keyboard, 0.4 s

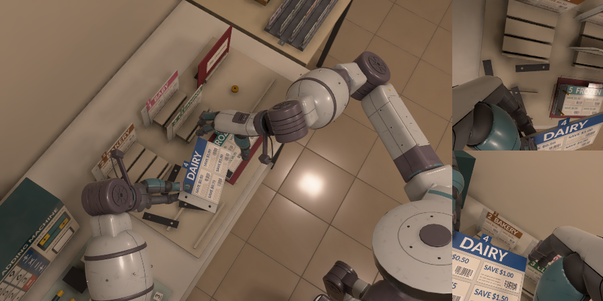R 94 1166 553, -11 99 0, -87 -10 48, 119, tips 22 -14 152, 30 130 153, 6 130 154. L -10 1177 419, 94 25 24, 28 -95 -10, 0, tips 21 -48 153, 29 -68 154, 6 -68 154. Base. Camera 1386, 8 91 41, 100 -9 0

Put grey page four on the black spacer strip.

R> d3 r3 s7 i6 q10 j11 L> d26 f2 w34 j1 thumb -2 1 -1
